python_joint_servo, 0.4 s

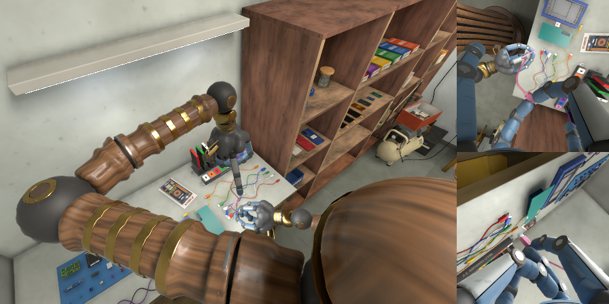R joints -18 -25 -14 106 11 -15 -18, 488 88 105, 75 54 -39, 32 23 92, 0, tips 0 32 117, 9 -1 176, 1 -8 152, -9 0 176. L joints 41 85 -92 122 89 -88 -35, 529 79 416, -8 -7 -99, 44 89 -9, 6, tips 0 12 161, 115 0 177, 0 -13 162, -116 0 177. Torso joints 642. Base. Camera 138 368 1020, 55 -38 -74, -59 -80 -3
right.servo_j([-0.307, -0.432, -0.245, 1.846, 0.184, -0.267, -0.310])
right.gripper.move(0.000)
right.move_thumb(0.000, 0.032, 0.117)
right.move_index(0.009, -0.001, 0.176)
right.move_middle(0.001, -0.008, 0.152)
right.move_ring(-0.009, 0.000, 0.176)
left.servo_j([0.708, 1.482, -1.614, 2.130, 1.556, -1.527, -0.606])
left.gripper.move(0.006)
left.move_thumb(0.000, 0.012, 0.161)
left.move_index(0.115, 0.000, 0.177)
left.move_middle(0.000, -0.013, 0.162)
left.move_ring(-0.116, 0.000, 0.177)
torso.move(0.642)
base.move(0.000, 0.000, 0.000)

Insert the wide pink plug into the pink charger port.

right.servo_j([0.013, -0.431, -0.372, 1.876, 0.037, -0.347, -0.172])
right.move_thumb(0.000, 0.035, 0.122)
right.move_index(-0.010, 0.000, 0.163)
right.move_middle(0.000, -0.020, 0.140)
right.move_ring(0.010, 0.000, 0.163)
left.servo_j([0.763, 1.370, -1.584, 1.939, 1.700, -1.468, -0.514])
left.gripper.move(0.000)
left.move_thumb(0.000, 0.000, 0.151)
left.move_middle(-0.001, 0.008, 0.144)
